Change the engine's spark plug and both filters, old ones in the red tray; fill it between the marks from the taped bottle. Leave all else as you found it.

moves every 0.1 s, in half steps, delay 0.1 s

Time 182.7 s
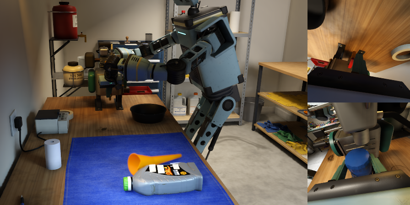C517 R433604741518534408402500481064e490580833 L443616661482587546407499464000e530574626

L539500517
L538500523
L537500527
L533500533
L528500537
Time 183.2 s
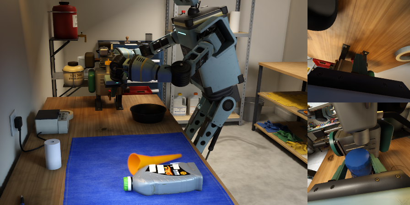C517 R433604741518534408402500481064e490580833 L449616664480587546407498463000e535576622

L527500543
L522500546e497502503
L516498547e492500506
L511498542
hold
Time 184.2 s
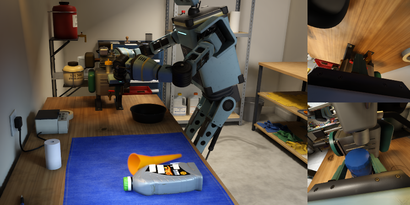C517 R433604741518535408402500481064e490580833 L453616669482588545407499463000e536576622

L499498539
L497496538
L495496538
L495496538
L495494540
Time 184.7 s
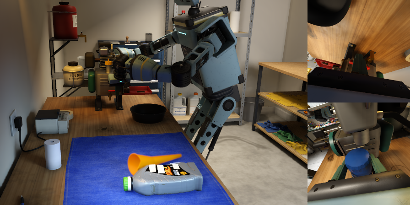C517 R433604741518535408402500481064e490580833 L453617672483588545407500464000e535576623

L493494539
L493494539
L491494537
L490494541
L490494543
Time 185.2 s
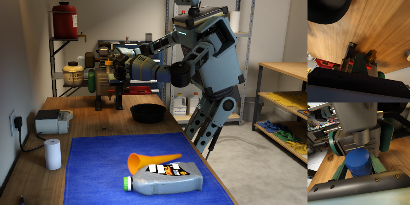C517 R433604741518535408402500481064e490580833 L453617673483588544407501464000e534577623

hold
hold
R501500506500500500500
hold
hold
hold
R499500506
hold
hold
L492492543
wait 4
R499500506500500500520
hold
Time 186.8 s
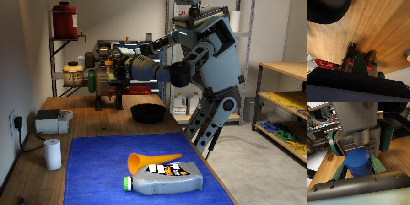C517 R433604741518535408402500481064e489580833 L453617673483588544407500464000e534577624

hold
hold
R498502508 L492492541
R497500520498502500500 L493484529
R498498536 L497470514
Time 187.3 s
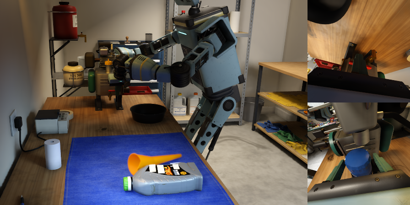C517 R433604742517535408402500481084e489579833 L453617673483588544407500464000e534577624

R494496558498502501500 L497444503
R491492572498502500500 L502418492505502505500
R496490569504504493500 L521412470498508510500
R502486560510506486500 L548434446485516511500
R509484539521514470500 L572492422474524506500
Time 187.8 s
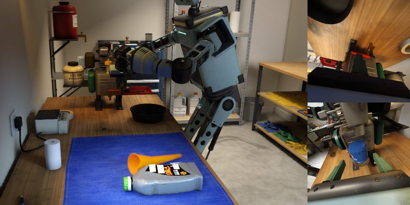C517 R431602758515536408401504485084e492578841 L457604668482589541405496469000e535572620

R514470518531522458474 L579502410470528507540
R520464509536528453500 L583502409468528507540
R524464512536530453500 L587500412466530504540
R522464513535534455500 L585498411465530502540
R520464513535538455500 L585500409465530500529
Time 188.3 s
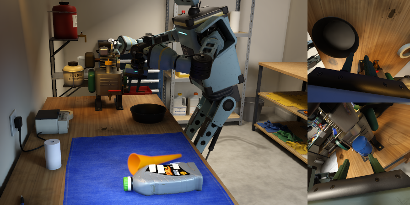C517 R436594763513556418411542514058e493567851 L479604644484597517401485498038e555564606

R522462511535540457500 L585500409466530498500
R522462511534540459500 L585500409466530496500
R522462513534544461500 L585498409465530494500
R522464513533548463500 L582498413467530492500
R522462513533548467500 L568498430473524494500
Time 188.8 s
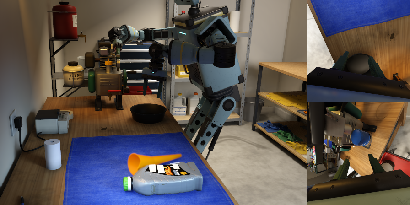C517 R442584767510576436446558561058e492553855 L503604619488598487405492530060e579550599

R522462513534550469500e492448498 L550498446479518495500
R520462513534552471500 L526498469489510495500
R520462513533554475500
R522462513532556477500 L500500500
R522460513532558479500
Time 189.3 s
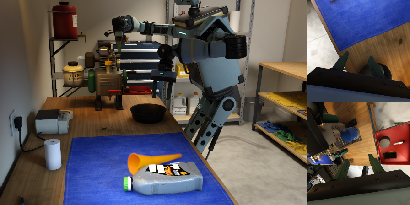C517 R448574770506591458499542591058e490540855 L512604609490597476409500541060e590540599

R522460513530558485500
R522460513530558487500
R522460513531560489500
R521460515530560493500
R521458515530560497500e497448479
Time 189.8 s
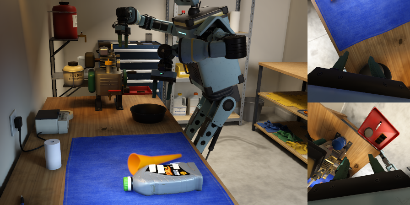C517 R454563774502599484554513583058e488529850 L512604610490597476409500541060e590540599

R522462513527558498500e497450477
R515474508518538500500e497474485
R505492503506514499500e499494496
hold
hold
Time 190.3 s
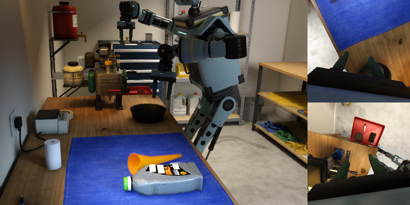C517 R458557777499600500579501561058e487520846 L512604609490597477409500541060e590540599

hold
B500502500
B500504499
B499507498
B499511497
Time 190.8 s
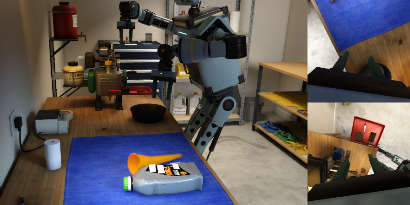C517 R458557776500600499579501561058e487520846 L512603609490597476409500541060e590540598

B499514497
B498517496
B498520495
B498523494
B498525494
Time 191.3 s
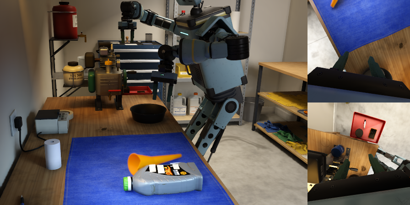C517 R461557769500600499580501560058e491520839 L512603601489597477410500543060e590540590

B498528493
B498530492
B497532492
B497533492
B497535491
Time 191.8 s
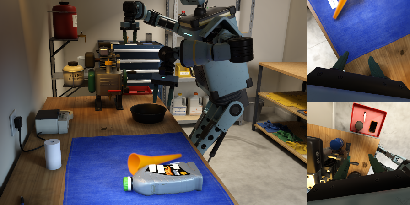C517 R466557757500600499582501558058e498520826 L512604587489597477411500545060e590540574

B497536491
R498500500 B497538491
B497538490
B497539490
B497539490
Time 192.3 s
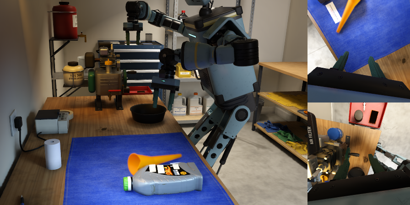C517 R472557741500600500584501555058e506520810 L512604570488597477413500549060e589540555

B497538491
B497538490
B497538490
B497537491
B497536492
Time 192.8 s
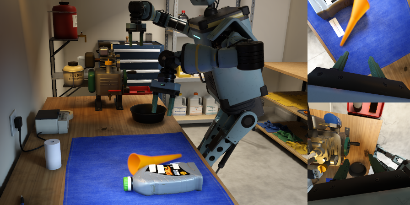C517 R477557725500600500586501552058e514520792 L511604552487597478414500552060e587540534

B497534492
B497533491
B497531492
B498529493
B498526494
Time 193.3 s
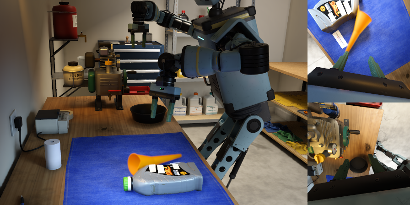C517 R481557710499600500587501549058e520520776 L510604537486597478416500554060e585540516

B498523494
B498521494
B498518495
B499515496
B499512497
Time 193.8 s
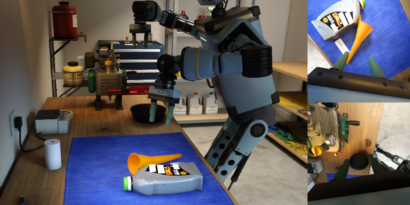C517 R484557701499600500588501547058e524520765 L508604527486597479417500556060e584540504

B499509498
B500506499
hold
hold
hold
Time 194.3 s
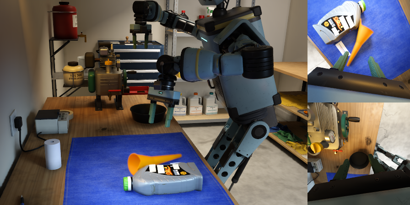C517 R484557698499600500588501547058e525520761 L508604524486597479418500557060e583540499

hold
hold
hold
hold
hold
R480492497500514500500 L502514500509504490500
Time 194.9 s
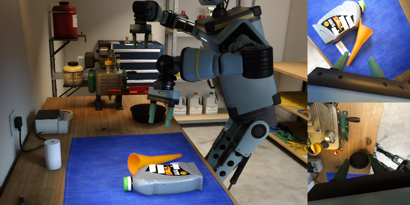C517 R484557698500600500588501547058e525520761 L508604524486597479418500557060e583540499

R455486491500530500500 L506532499520510478500
R427488487500546500500 L509550498532514469500
R409494485502560500500 L511560498542518461500
R401508483502566500500 L512564501547520458500
R399524482500566500500 L512560501548520460495
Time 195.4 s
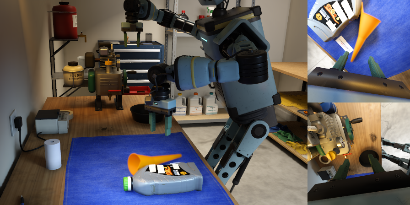C517 R470554696500600500599500516058e519518752 L510613524507600501424504565060e578546500

R401542485500566500500 L510548502540516468500
R405552486501562502500 L506532501530510478500
R425552488501550502500 L504516499515504489500
R448542492501534502500
R474524496500518502500
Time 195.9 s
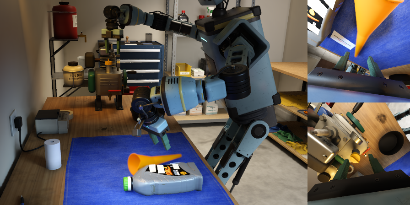C517 R445565691501600500591499460058e509522732 L512624524534589530434500575055e568558504

R492508498500506502500 L500500500
hold
hold
R497516495
R494530490
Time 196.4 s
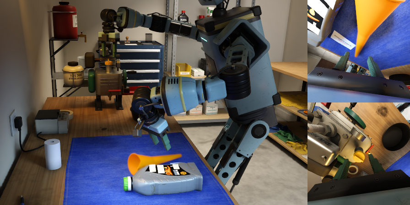C517 R442568691500600500588500452058e508524729 L512624524534589530434500575055e568558504

R494534492
R495526495
R499522498
R500518500
R500510500
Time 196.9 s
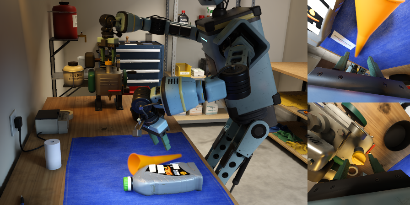C517 R440575689500600500588500452058e507528727 L512624524534589530434500575055e568558504

hold
hold
R500500500500500500460
R500500500500500500460
R500500500500500500460
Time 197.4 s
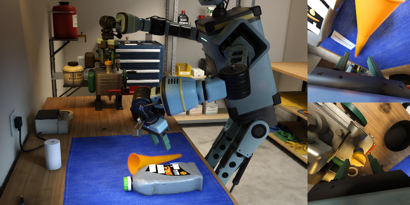C517 R440577689500600500588500452048e507528728 L512624524534589530434500575055e568558504

R500500500500500500460
hold
hold
R500500500500456500500
R500498500500412500500
R500498500500392500500
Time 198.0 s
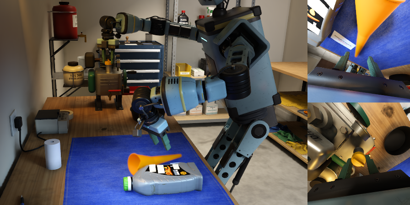C517 R440577689500600500596500471040e507528728 L512624524534589530434500575055e568558504

R500498500500390500500
R498498501500392500500
R498498501500394500500
R498498501500394500500
R496498499500394498500
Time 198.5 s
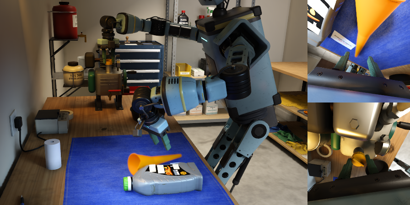C517 R441576689500600500575500566040e507529728 L512624524534589530434500575055e568558504

R496498499500396498500
R496498499500396498500
R496498499500394498500
R494498499500394500500
R495498497500394500500
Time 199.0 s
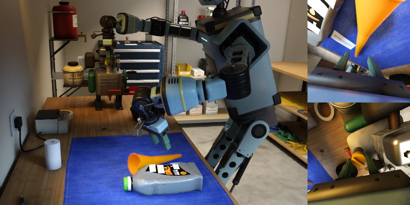C517 R441576689500600500486500599040e507530728 L512624524534589530434500575055e568558504

R495498497500396500500
R495498495500396500500
R495498495500394500500
R495498495500394500500
R497498495500394500500
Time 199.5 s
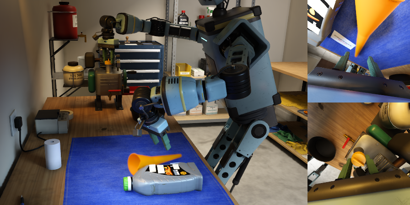C517 R441576690500600500410500543040e507530728 L512624524534589530434500575055e568558504

R497498493498394500500
R497498493498394500500
R497498493498394500500e499492496
R499498494498394500500
R499498494499394498500
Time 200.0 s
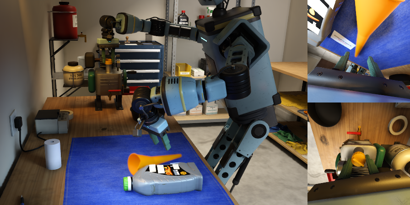C517 R440576690500600501415500447040e507530728 L512624524534589530434500575055e568558504

R501498494499396498500
R501498494499396498500
R501498494500394498500
R501498496500394498500
R501498496500402498500
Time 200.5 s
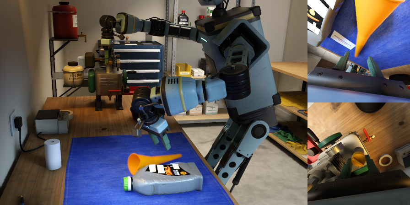C517 R440576689499600500498500400040e507530728 L512624524534589530434500575055e568558504

R503498497500440498500
R502498499500478498500
hold
hold
R502498499500500498510
hold
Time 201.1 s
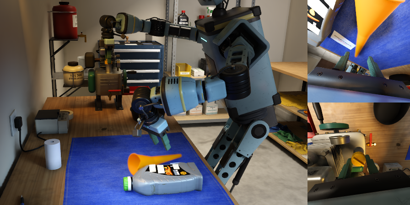C517 R440576689499600500534500406040e507530728 L512624524534589530434500575055e568558504

hold
R500500500
R500502500500506500500
R500500502500538500500
R500500502500574500500
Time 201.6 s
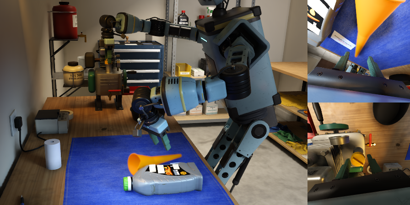C517 R440575689500600500532500405050e507530728 L512625524534589530434500575055e568558504

R500500500500590500500
R500500500502590500500
R500500500502592500500
R500500500500586500500
R500500500500554500500
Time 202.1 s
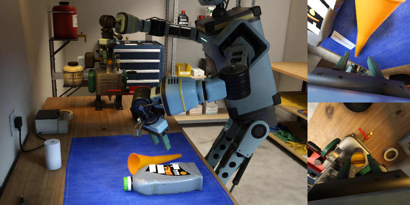C517 R440575689500600501456501410050e507530727 L512625524534589530434500575055e568558504

hold
hold
R500500500500500500460
R500500500500500500460
R500500500500500500460
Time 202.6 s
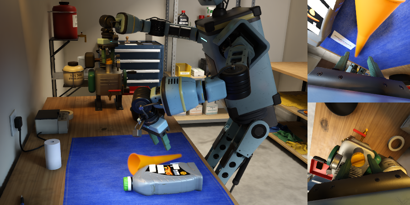C517 R440575689500600501436501423044e507530727 L512624524534589530434500575055e568558504

R499500498500500502490
R499500498498492501490
R499500498498460500490
R499500498498426500500
R499500498498410500500
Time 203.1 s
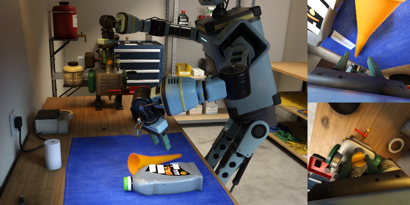C517 R441575689501600501445501416039e507530727 L512624524534589530434500575055e568558504

R499500498498408500500
R499500498498408500500
R499498498498412500500
R499496498498444500500
R499492498498480500500
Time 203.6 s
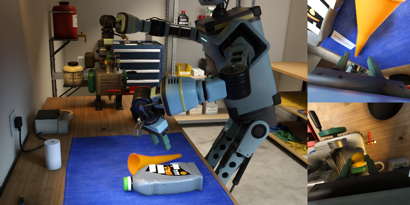C517 R441575689500600501525501403039e507531728 L512624524534589530434500575055e568558504

hold
hold
hold
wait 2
R500486500
R504470501
